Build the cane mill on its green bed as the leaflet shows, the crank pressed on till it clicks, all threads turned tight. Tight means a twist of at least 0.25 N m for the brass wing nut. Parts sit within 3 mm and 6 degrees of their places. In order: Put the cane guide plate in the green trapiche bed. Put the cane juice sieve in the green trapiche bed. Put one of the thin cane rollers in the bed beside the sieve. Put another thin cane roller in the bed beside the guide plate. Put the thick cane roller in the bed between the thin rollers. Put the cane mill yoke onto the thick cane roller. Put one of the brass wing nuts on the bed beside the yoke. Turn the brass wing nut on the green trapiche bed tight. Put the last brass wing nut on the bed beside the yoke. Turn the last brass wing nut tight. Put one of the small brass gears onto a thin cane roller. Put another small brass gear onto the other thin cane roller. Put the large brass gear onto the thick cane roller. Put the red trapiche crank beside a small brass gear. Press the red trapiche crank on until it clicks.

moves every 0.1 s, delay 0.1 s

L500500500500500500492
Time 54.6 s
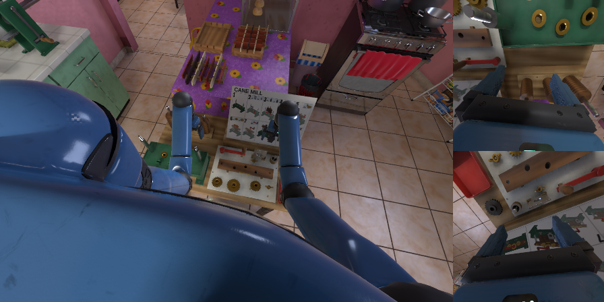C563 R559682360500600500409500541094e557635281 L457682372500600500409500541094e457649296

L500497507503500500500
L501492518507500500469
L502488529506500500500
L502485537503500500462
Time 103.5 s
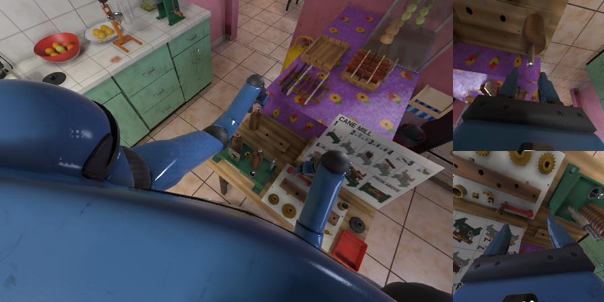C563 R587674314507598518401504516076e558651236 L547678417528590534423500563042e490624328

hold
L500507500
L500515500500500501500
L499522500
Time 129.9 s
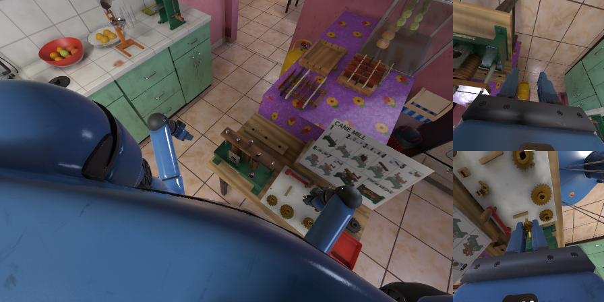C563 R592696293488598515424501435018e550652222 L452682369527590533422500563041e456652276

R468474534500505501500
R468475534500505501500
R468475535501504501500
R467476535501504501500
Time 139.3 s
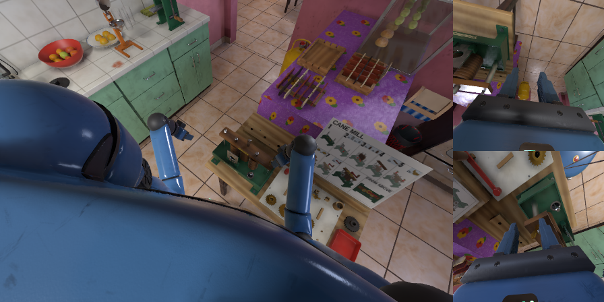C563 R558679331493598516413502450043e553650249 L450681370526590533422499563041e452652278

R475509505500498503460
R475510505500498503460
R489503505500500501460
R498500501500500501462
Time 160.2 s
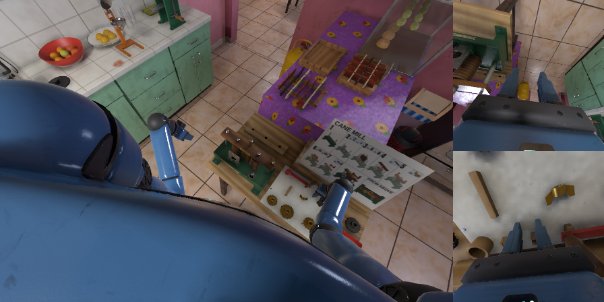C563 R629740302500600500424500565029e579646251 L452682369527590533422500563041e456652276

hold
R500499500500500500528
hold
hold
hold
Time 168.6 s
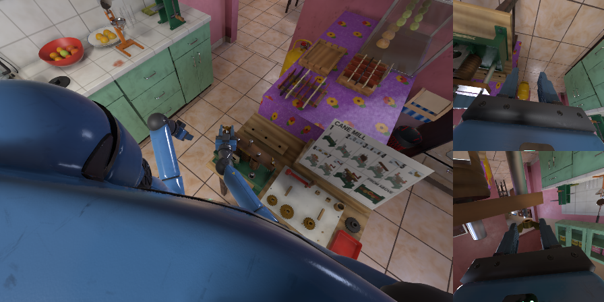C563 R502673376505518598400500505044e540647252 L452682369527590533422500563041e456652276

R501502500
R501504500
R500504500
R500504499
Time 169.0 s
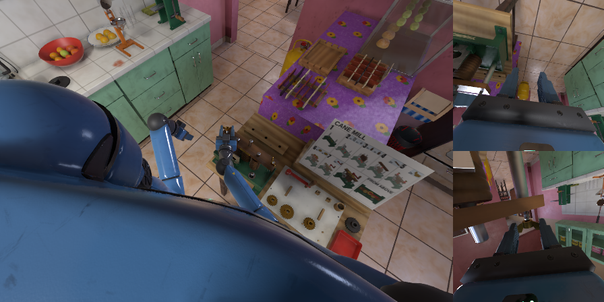C563 R502675376505518598400500505044e540647252 L452682369527590533422500563041e456652276

R500505499
R500505500
R500505500
R500505500
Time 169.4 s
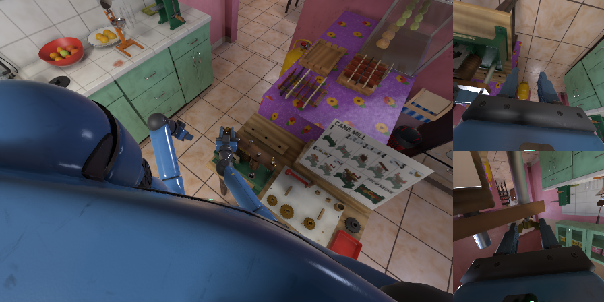C563 R502676376505518598400500505044e540647252 L452682369527590533422500563041e456652276

R500504500
R500503500
hold
hold
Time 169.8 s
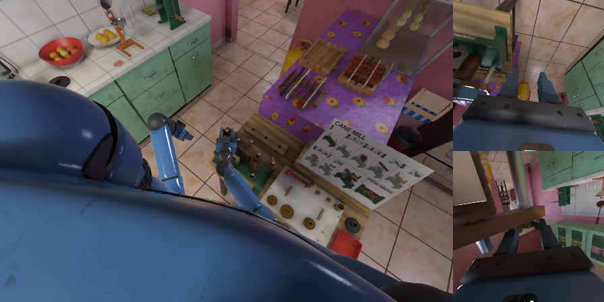C563 R502678376505518598400500505044e540647253 L452682369527590533422500563041e456652276

R501500500500500500510
hold
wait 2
R500499500
hold
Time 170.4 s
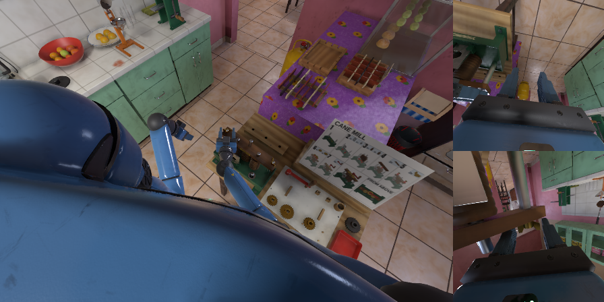C563 R502678376505518598400500505054e540647253 L452682369527590533422500563041e456652276

R499499500499500500500
R500500500494500500500
R500500500488500501504
R500501500484496501500
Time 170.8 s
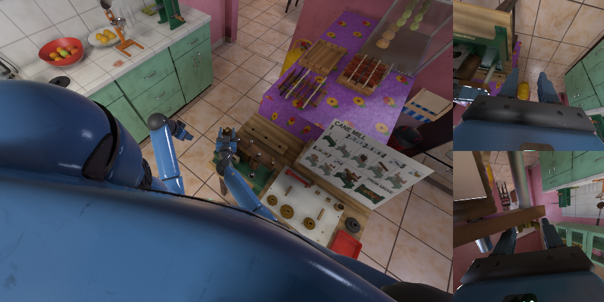C563 R502678376505522597400500505054e540647253 L452682369527590533422500563041e456652276

R499501499482492500500
R499501499482489499500
R499501500481486498500
R499501500481483497500
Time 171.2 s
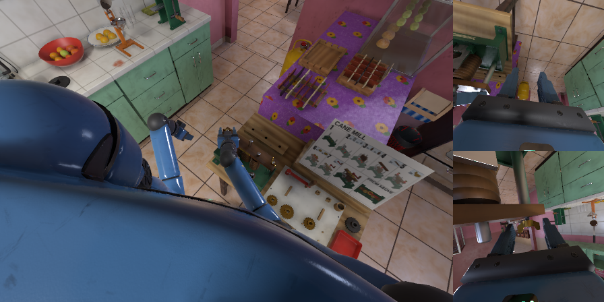C563 R502679376496546589400500495058e542647253 L452682369527590533422500563041e456652276

R498501499479479495500
R498501499475474493500
R498501499474471490500
R499502499475469487500
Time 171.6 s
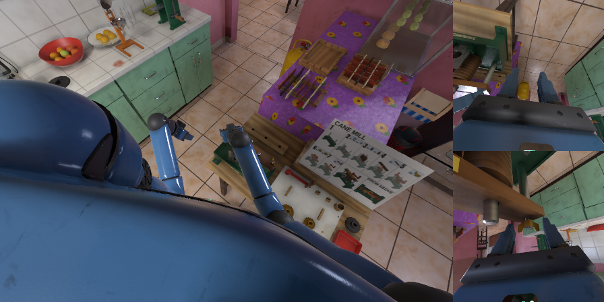C563 R502679376476573564407501464058e542644263 L452682369527590533422500563041e456652276

R500502498477467484500
R500501498480466481500
R500501498484465480500
R501501498488464481500
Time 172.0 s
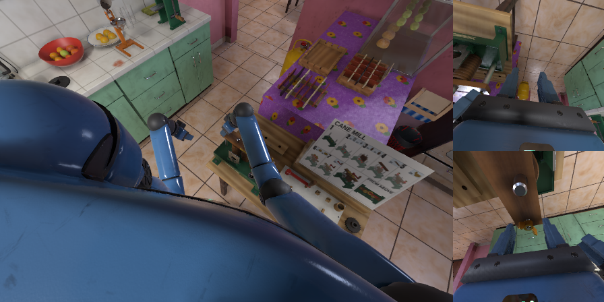C563 R501680375477596518441501419058e536624290 L452682369527590533422500563041e456652276

R501501499492463482500
R501500499496463484500
R501500499498475489500
hold
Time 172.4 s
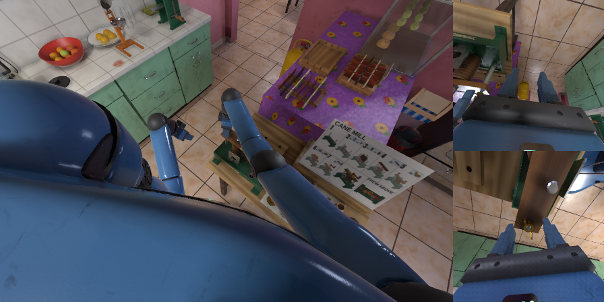C563 R502681375496600501487500401058e530611299 L452682369527590533422500563041e456652276

hold
R511497495500500500489
R520494488
R516495480
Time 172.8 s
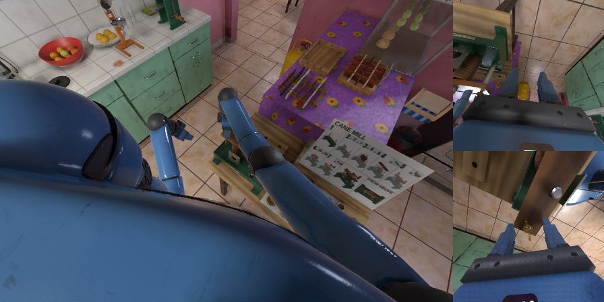C563 R505680373500600500496500400058e532615297 L452682369527590533422500563041e456652276

R506496475
R493498477
R483500481
R478500489
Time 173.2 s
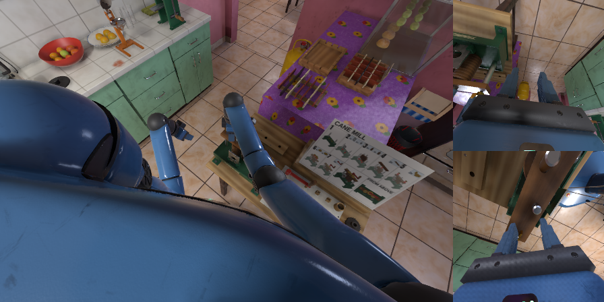C563 R505678364500600500495500400047e532624288 L451682369527590533422500563041e455652276

R477500497
R478500507
R482500516
R492499522
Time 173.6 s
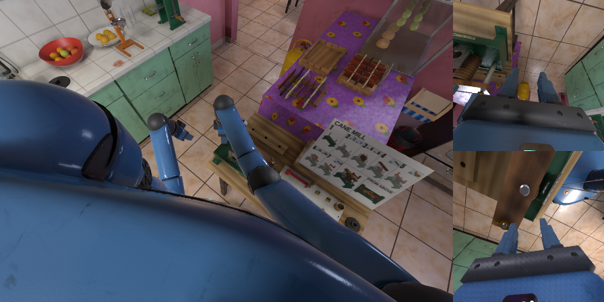C563 R496679365501600500495500400046e527618293 L452682369527590533422500563041e456652276

R503499523
R514499517501500501500
R522499509
R526500501
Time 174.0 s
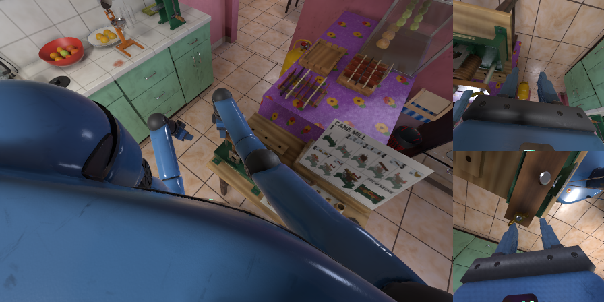C563 R499679372500600499495499400046e529612298 L452682369527590533422500563041e456652276

R526500495
R518501486
R508500478
R495500477
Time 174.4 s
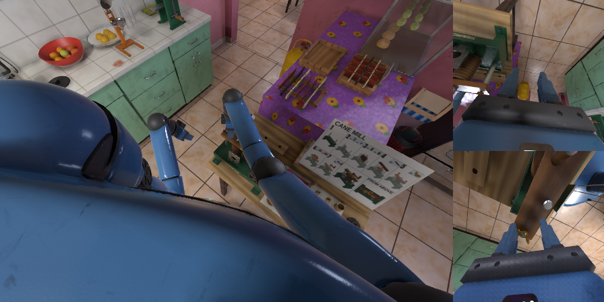C563 R507679369499600500495500400047e533622291 L451682369527590533422500563041e456652276

R484501480
R478501489
R476500497
R477500507
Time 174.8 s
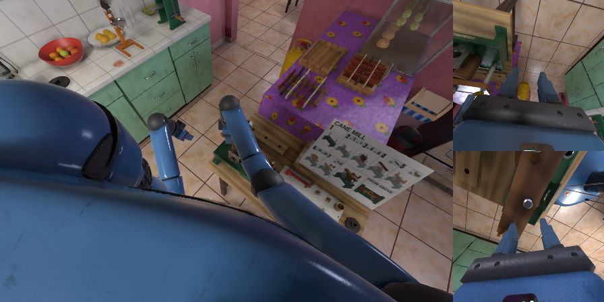C563 R502679363500600500495501400047e531624288 L451682369527590533422500563041e456652276

R481500516
R492500522
R503499523
R514499517
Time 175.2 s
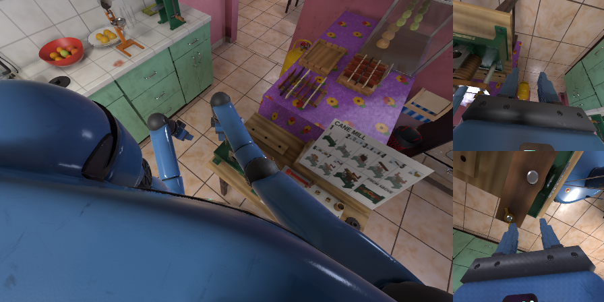C563 R496679370500600499495499400046e526611298 L452682369527590533422500563041e456652276

R522499509
R526500501
R526500494
R518500485
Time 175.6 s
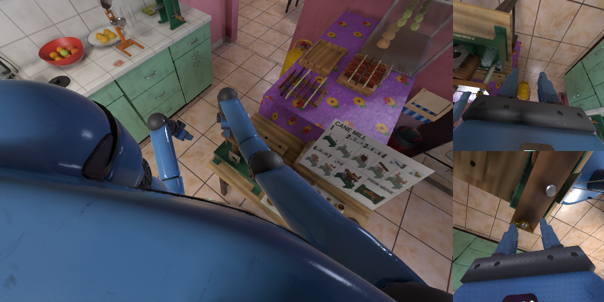C563 R505679372500600500495500400047e532616296 L452682369527590533422501563041e456652276

R507500478
R494501478
R484501481
R478501488
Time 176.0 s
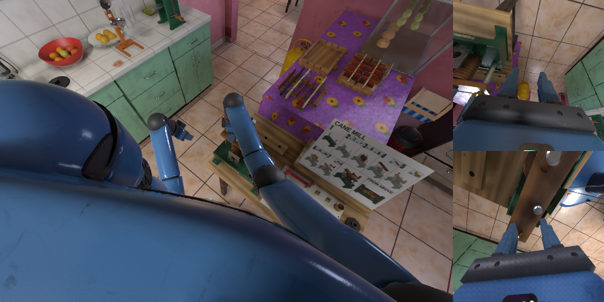C563 R505679364500600501495501400047e532625288 L451682369527590533422500563041e455652276

R476500497
R477500507
R481500515
R492500521
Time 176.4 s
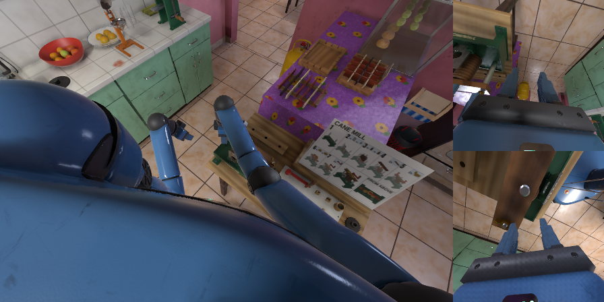C563 R497679365500600500495500400046e527618293 L452682369527590533422500563041e456652276

R503499523
R514499518
R522499509
R526500501
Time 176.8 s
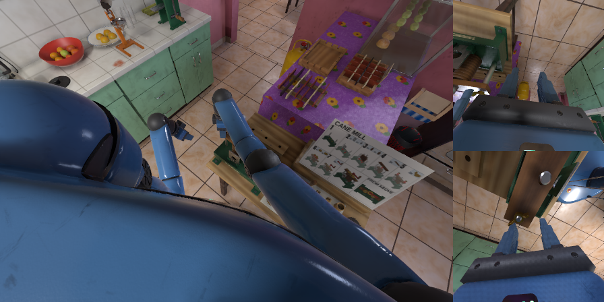C563 R499679372500600499495499400046e529611299 L452682369527590533422500563041e456652276

R526500495
R517500485
R507500477
R495501477
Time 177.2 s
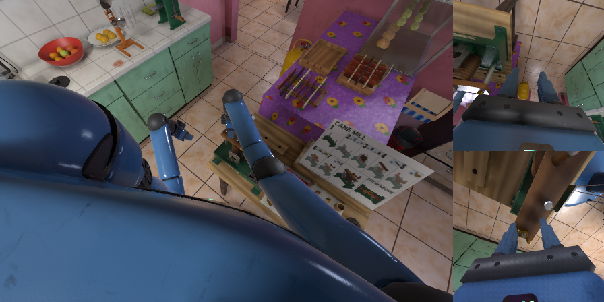C563 R507679370500600500495500400047e532619294 L451682369527590533422500563041e456652276

R484502480
R478501488
R476500498
R477500508
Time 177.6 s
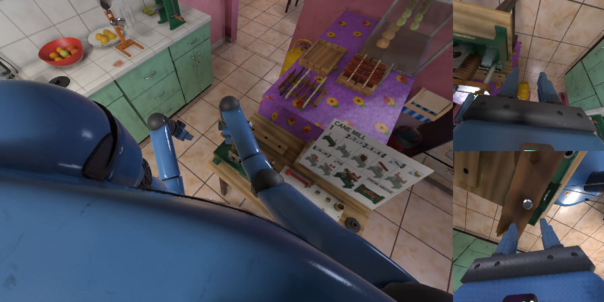C563 R502680363500600500495500400047e531625288 L451682369527590533422500563041e456652276

R481500515
R492499521
R504499523
R514499518
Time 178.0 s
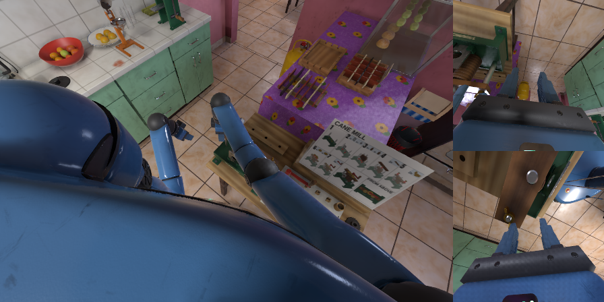C563 R496680370500600499495499400046e526611298 L452682369527590533422500563041e456652276

R520499510
R516503507
R509506507
R502504504
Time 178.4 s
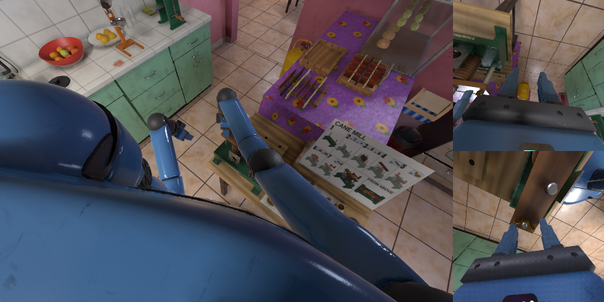C563 R502681374500600500495500400047e529609301 L452682369527590533422500563041e456652276

R500501501
hold
hold
hold
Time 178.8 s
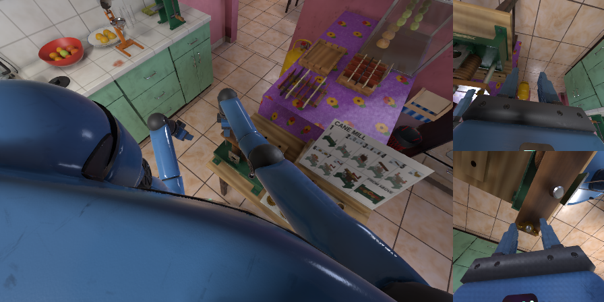C563 R502682375500600500495500400047e528608301 L452682369527590533422500563041e456652276

hold
R500501500500500500460
R500503500500500500460
R500502500500500500460
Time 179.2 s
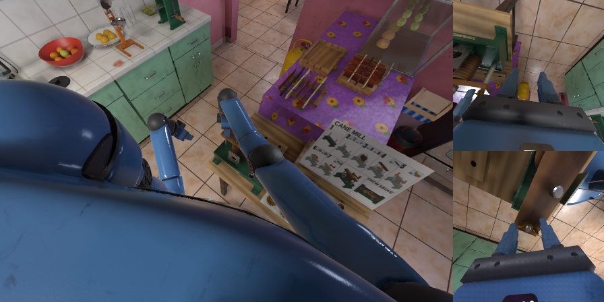C563 R502682375500600500495500400047e528608301 L452682369527590533422500563041e456652276

hold
R500499500500500500490
R500499499500500500481
hold
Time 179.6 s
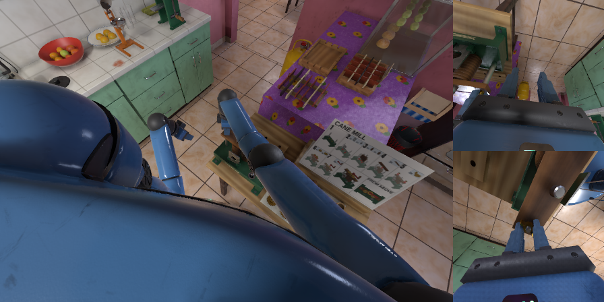C563 R502682375500600500495500400022e528608301 L452682369527590533422500563041e456652276

hold
hold
hold
hold
